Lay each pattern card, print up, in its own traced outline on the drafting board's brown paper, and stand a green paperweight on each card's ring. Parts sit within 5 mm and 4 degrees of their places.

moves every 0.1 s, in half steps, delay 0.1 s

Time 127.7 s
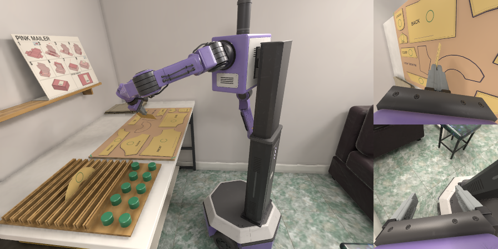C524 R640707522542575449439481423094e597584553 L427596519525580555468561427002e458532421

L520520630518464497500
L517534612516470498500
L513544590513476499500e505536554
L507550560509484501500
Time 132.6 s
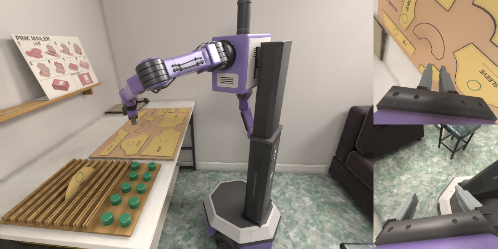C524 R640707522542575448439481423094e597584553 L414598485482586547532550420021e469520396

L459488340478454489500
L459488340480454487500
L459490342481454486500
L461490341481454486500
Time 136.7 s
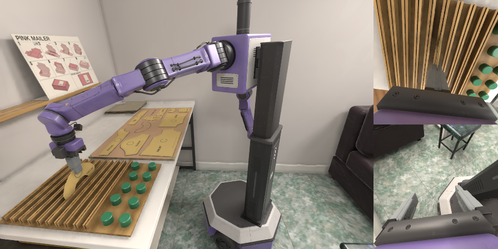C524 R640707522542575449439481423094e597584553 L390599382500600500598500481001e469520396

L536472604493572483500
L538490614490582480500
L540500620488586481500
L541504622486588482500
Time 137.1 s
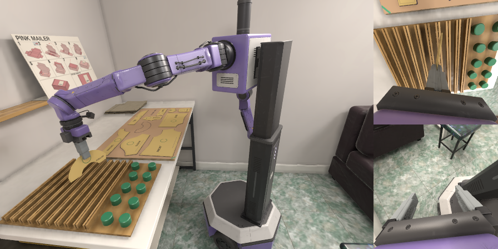C524 R641707522542575449439481423094e597584553 L394593396506600496587492451001e472517393

L541506622484588483500
L538506621483588485500
L536506621482588488500
L534506620481588490500
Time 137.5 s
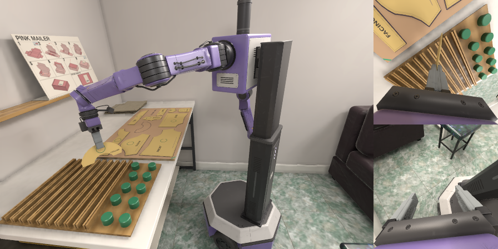C524 R640707522542575449439481423094e597584553 L400594414511598483555480419001e470517395

L534506620479586491500e476516536
L532504621478586494500
L532504621478586498500
L531504624478586500500
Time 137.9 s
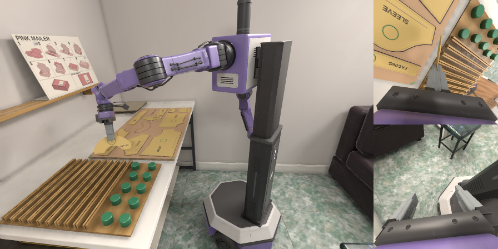C524 R641707522542575449439481423094e597584553 L405595432504595469513469406001e467518399

L529504624478586505500
L527504625479586506500
L527506625480588508500
L526506628480588510500e476520553
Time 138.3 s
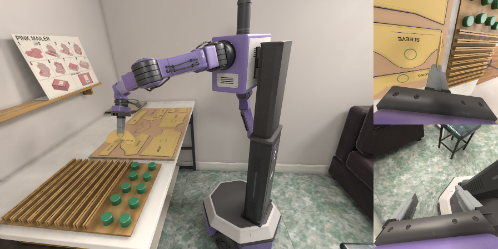C524 R640707522542575449439481423094e597584553 L410595450487591460472458414001e462520406

L527504629483588511500e479526554
L526504632484586515500
L526504634487586516500
L527504636489588520500
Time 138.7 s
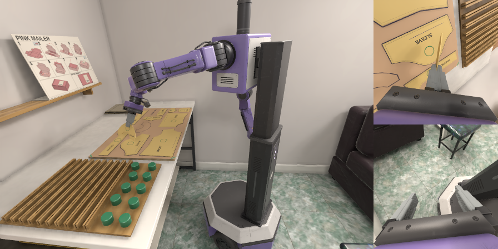C524 R640707522542575449439481423094e597584553 L414596470464585463440448439001e459524414

L528504638490588519500
L530506637493588520500
L530510637496586521500e492522544
L529520631498582520500e495524541
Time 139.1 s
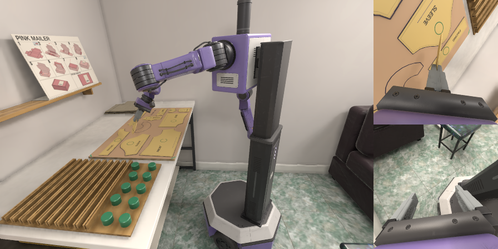C524 R640707522542575449439481423094e597584553 L418597490442579480425439474001e457526422

L527534614499570520500e497528536
L522546592502558514500e500528532
L516552560502538510500
L509548533
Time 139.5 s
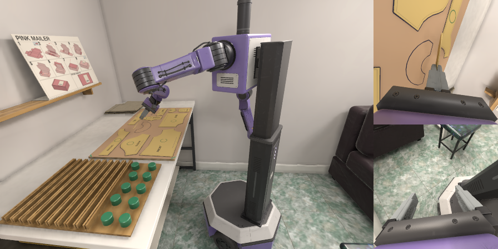C524 R641707522542575449439481423094e597584553 L422601509431572504428431504001e456530429

L503534512
L501520502
hold
hold
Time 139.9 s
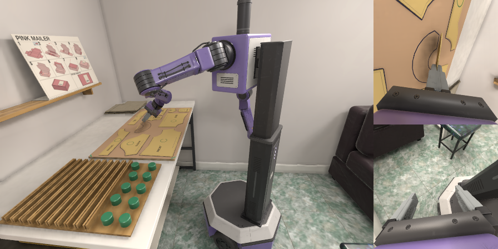C524 R640707522542575449439481423094e597584553 L423607513430571511430429511001e456533431

hold
L500500500500502500500
L500500500
hold
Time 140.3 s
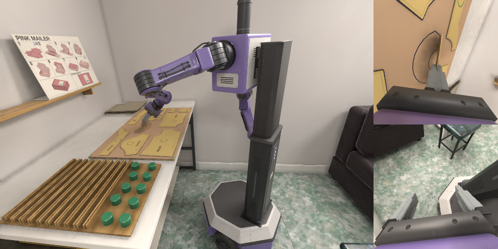C524 R640707522542575448439481423094e597584553 L423607513430571511430429511001e456533431

hold
L500504500
L500508500500500500533
hold
L500506500
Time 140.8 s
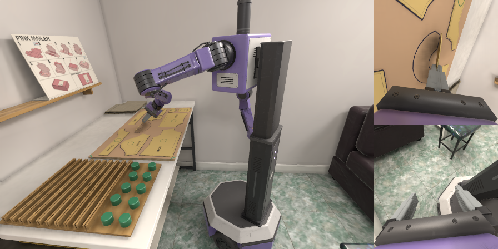C524 R640707522542575448439481423094e597584553 L423608513430571511430429511010e456533431

hold
L502502499
L512510497
L522518495
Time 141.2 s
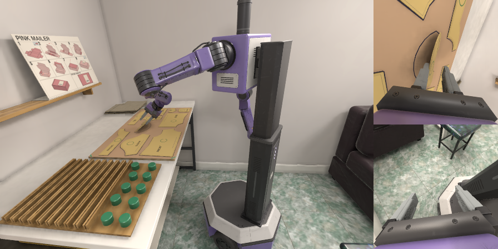C524 R640707522542575448439481423094e597584553 L423608513430571511430429511034e456533431

L528524495
L528522495
L529516497
L529506497
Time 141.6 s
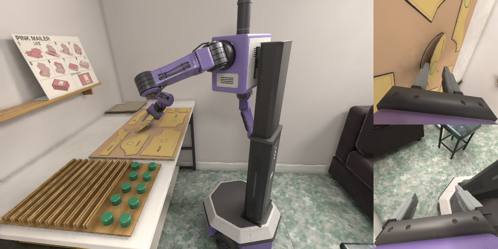C524 R640707522542575448439481423094e597584553 L426611512430571511430429511034e457534431

L529488497
L526470496
L520450496
L514440497e499484481
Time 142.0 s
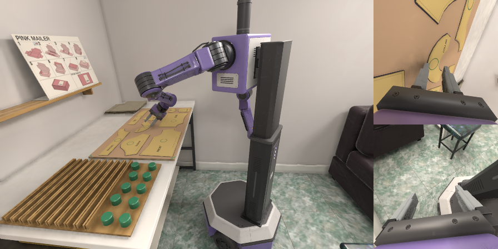C524 R640707522542575448439481423094e597584553 L430611512430571512430429511034e457535431

L506444500
L502458499
L500474500
hold
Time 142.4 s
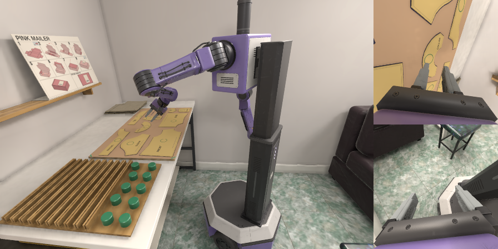C524 R641707522542575448439481423094e597584553 L432603511430571512430429511034e456532428

hold
hold
hold
L500500478498502496514
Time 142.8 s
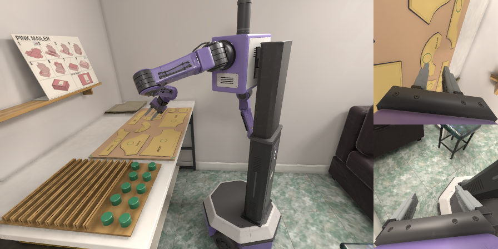C524 R640707522542575448439481423094e597584553 L432601511430571511430429511034e456532428

L500502452499506492500
L500502416497514486500
L503504384497520482500
L504504360495524478500
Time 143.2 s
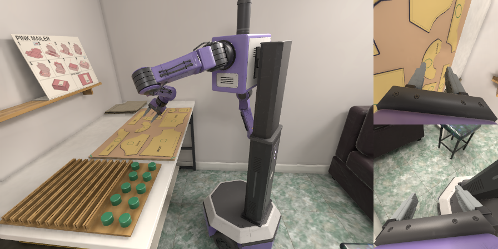C524 R640707522542575448439481423094e597584553 L432601504434574513428432515048e457529422

L503504348494524474500
L503504343492526475500
L505504343491526473500
L505504343490526476500
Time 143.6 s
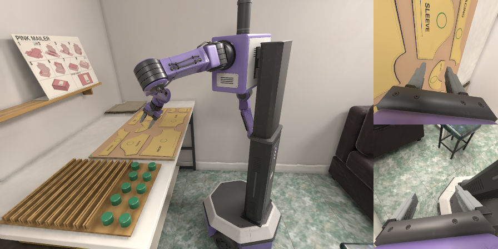C524 R640707522542575448439481423094e597584553 L432602481446582518423443527048e467521399

L504504341490526476500e621450395
Re500500500 L504504339490526476500e615448417
L504504339488528477500
L503504337487528477500
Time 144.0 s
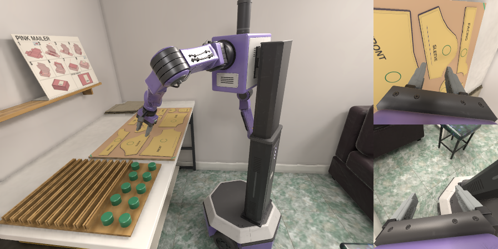C524 R641707522542575448439481423094e597584552 L433603457460589520420455540048e485514381

L501502338487528477500
L501500338485528478500
L503500337485528478500
L503500337485528478500
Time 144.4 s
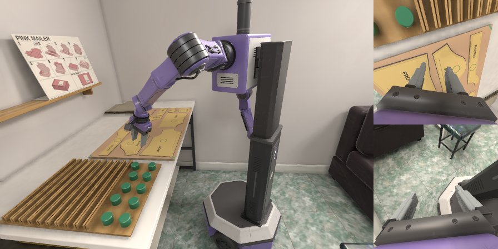C524 R641707522542575448439481423094e597584553 L433603433473595518422467554048e498506375

L503502337483528479500
L503502337483528479500
L503502337481526480500
L502504340482526482500
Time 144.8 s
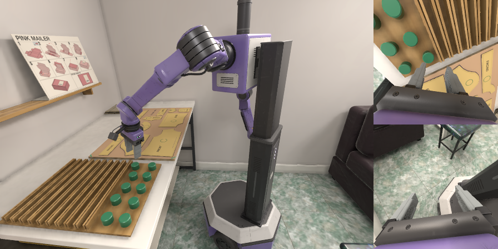C524 R640707522542575448439481423094e597584553 L434604408486598513428481567048e505503373

L501506344482524482500
L501514355482524483500
L501520370483522485500
L501526402487516490500
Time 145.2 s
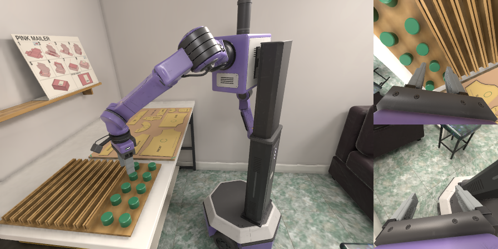C524 R641707522542575449439481423094e597584553 L434605384496600505436494577048e506504373

L500530437491510495500
L502524469
L501514487
hold
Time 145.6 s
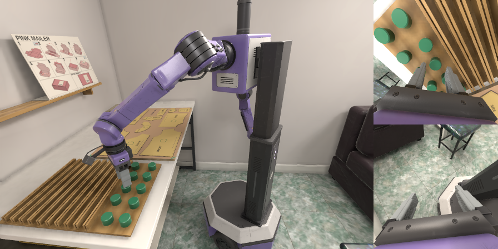C524 R640707522542575449439481423094e597584553 L434609374500600501441499581048e503506373

hold
hold
L500520500
L500538500
L499550498
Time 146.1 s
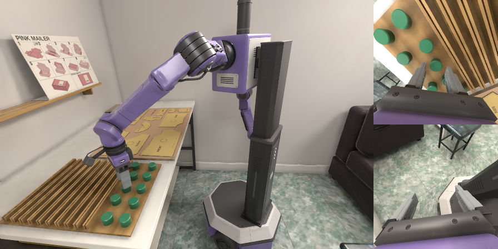C524 R641707522542575449439481423094e597584553 L434610374500600500441500581048e503506373

L497548499
L498534501
L500518500
hold
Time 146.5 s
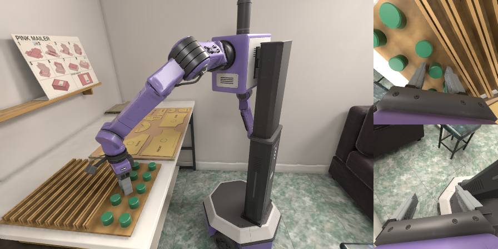C524 R640707522542575449439481423094e597584553 L434617374500600500441500581048e499509374

L502500499498500501460
L500500500500500500460
L500500500500500500460
L500500500500500500490
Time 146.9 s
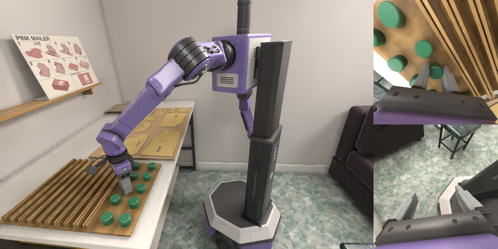C524 R640707522542575449439481423094e597584553 L434618374500600500441500581033e498509374

L500496500500500500490
L500482500500500500490
L499462503
L496440517
L492428540
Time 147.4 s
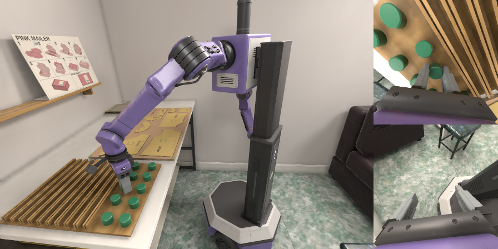C524 R640707522542575449439481423094e597584553 L434616374500600500441500581033e499508374

L484436573
L476452605
L470472629
L465486642
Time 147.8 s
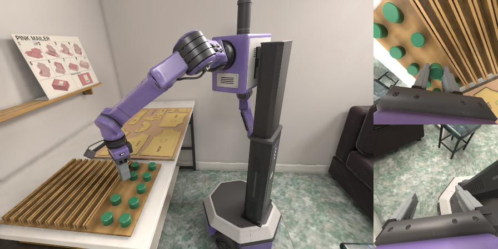C524 R641707522542575449439481423094e597584553 L432606382500600500441500581033e502505374

L465494648
L466498650
L467498652
L467498652
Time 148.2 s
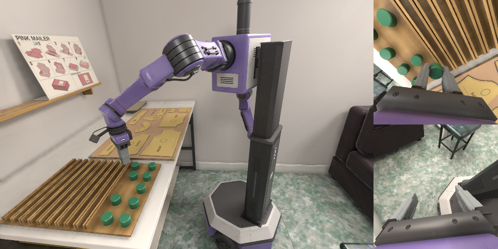C524 R640707522542575449439481423094e597584553 L427605404500600500441500581033e494507377

L464498651
L466498650
L466498650
L467500647
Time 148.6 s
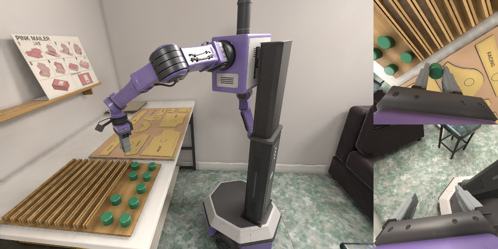C524 R640707522542575449439481423094e597584553 L421605426500600500441500581033e483512383

L467506641
L469514631
L474532612
L480544590
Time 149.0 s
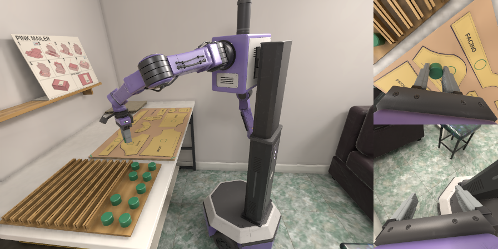C524 R640707522542575448439481423094e597584553 L416606448500600500441500581033e471518394

L487550559
L494546533
L498532512
hold
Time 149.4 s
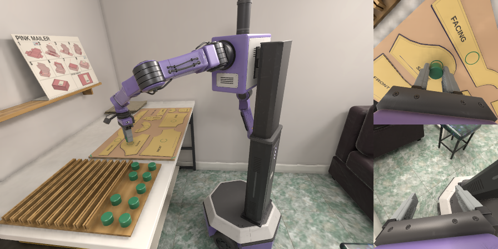C524 R640707522542575448439481423094e597584553 L414613460500600500441500581033e465523403

hold
L502502499
hold
hold
L500504500
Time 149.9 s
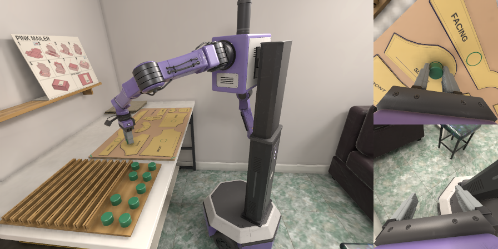C524 R640707522542575448439481423094e597584553 L414615460500600500441500581033e464523404

L500508500500500500515
hold
L500506500
hold
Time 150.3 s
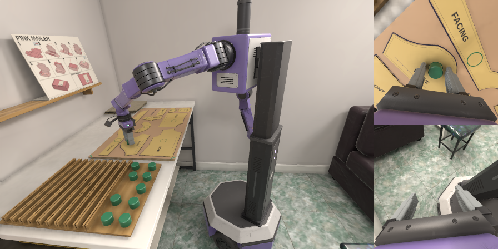C524 R640707522542575448439481423094e597584553 L414616460500600500441500581048e464524404

L502498499
L502480499
L503456497
L504424488
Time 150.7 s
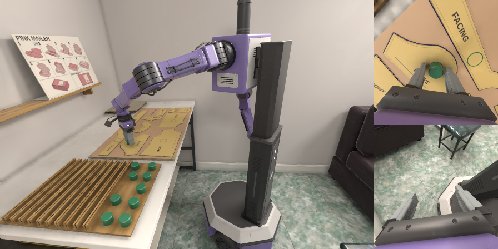C524 R640707522542575448439481423094e597584553 L414615460500600500441500581048e464523404

L507400475
L515388451
L523390428499498498500
L531408401
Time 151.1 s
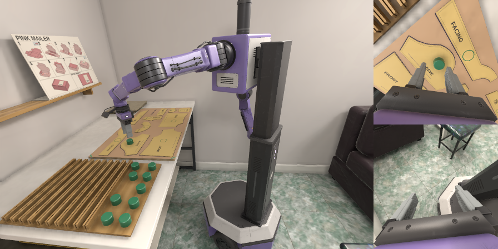C524 R640707522542575448439481423094e597584553 L415601456499600500441499581048e468519398

L538430381499496498500
L542456369e591464422
Re500500500 L545476361e594462429
L545490356499498498500
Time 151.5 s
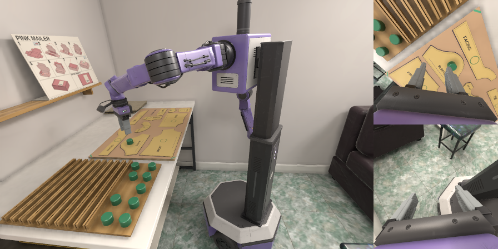C524 R640707522542575448439481423094e597584553 L420590439500600500440500580048e479514386

L545496355500496500500
L545498355
L545498356500496500500
L547500356499496498500
